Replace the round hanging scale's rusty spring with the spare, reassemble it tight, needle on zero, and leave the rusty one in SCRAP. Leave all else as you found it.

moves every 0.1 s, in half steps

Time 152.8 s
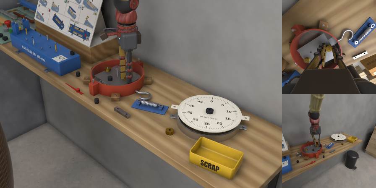C532 R488662539500600500537500407022e431520488

R500496497502382501500
R500496497502382501500
R500496497502382501500
R500496497500382500500
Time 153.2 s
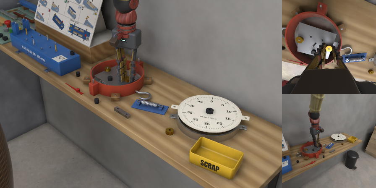C532 R488662539500600500594500465022e431520488

R500496497500382500500
R500496497500382500500
R500496497500382500500
R500496497500382500500
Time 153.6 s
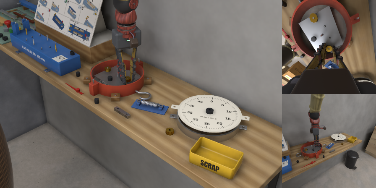C532 R488662539500600500589500546022e431520488

R498496499500384500500
R498496499500384500500
R498496499500382500500
R498494499502382501500
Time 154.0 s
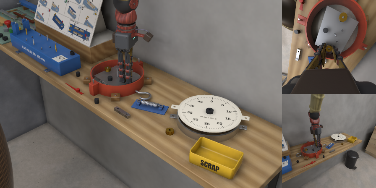C532 R488662539500600500526500597022e431520488

R498492499502382501500
R498490499500390500500
R498492499500428500500
hold
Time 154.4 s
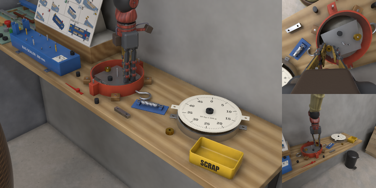C532 R488661539500600500456500590022e430519488

hold
hold
R500482497
R498464496
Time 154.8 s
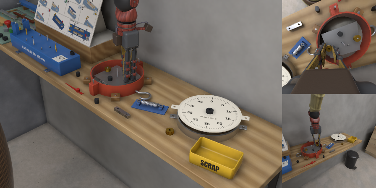C532 R488660539500600500455500589022e430519487

R500450493
R504448481500504500500
R517456455500516500500
R530466429500528500500
